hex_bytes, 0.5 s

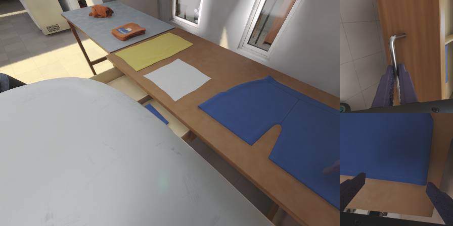R 522 450 83, 0 100 0, 66 0 -75, 128. L -414 646 387, 54 71 45, 53 -70 48, 11. Base. Head 49 52. Camera 686, 0 78 62, 100 0 0

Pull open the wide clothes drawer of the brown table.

8008008008008008000007FE78F794800800800FFF800800800800800
